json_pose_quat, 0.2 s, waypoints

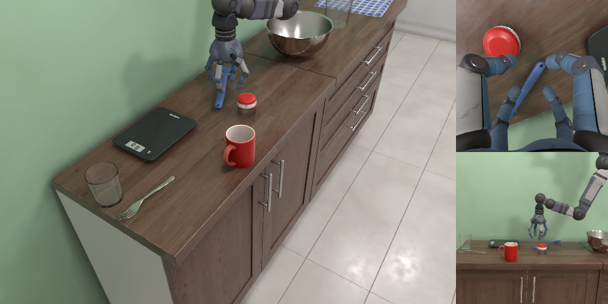R 377 -75 106, 2 0 -100, 19 -98 0, 61, tips 0 -40 146, 37 0 146, 0 37 146, -37 0 146. Base. Camera 1221 541 735, -60 -45 -66, -57 82 -4
{"arm": {"position": [0.377, -0.075, 0.106], "rotation": [0.002, 0.995, 0.096, 0.009], "gripper": 0.061, "thumb": [0.000, -0.040, 0.146], "index": [0.037, 0.000, 0.146], "middle": [0.000, 0.037, 0.146], "ring": [-0.037, 0.000, 0.146]}, "base": [0.000, 0.000, 0.000]}

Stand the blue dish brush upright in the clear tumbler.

{"arm": {"position": [0.365, -0.104, 0.098], "rotation": [0.000, 0.997, -0.074, 0.003], "gripper": 0.047, "thumb": [0.000, -0.035, 0.145], "index": [0.031, 0.000, 0.145], "middle": [0.000, 0.031, 0.145], "ring": [-0.031, 0.000, 0.145]}}
